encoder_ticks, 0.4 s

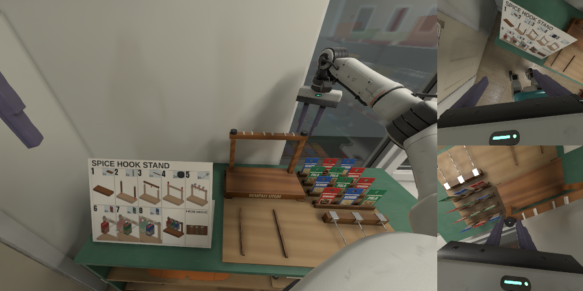R joints 91 70 -71 55 -102 107 -133, 446 -625 1062, 0 0 -100, 89 46 0, 35. L joints 149 25 -118 82 140 -101 48, 414 151 1279, 0 0 -100, 0 -100 0, 128. Torso joints 401. Base. Head -30 36. Camera 146 -44 1386, 70 -41 -59, -50 -87 0
3089,2843,1245,2677,891,3266,530,35,3741,2335,700,2977,3643,903,2589,128,401,0,0,2048,1706,2457

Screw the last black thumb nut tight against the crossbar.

3085,2842,1250,2679,886,3268,532,17,3741,2335,700,2977,3643,903,2589,128,401,0,0,2048,1707,2457
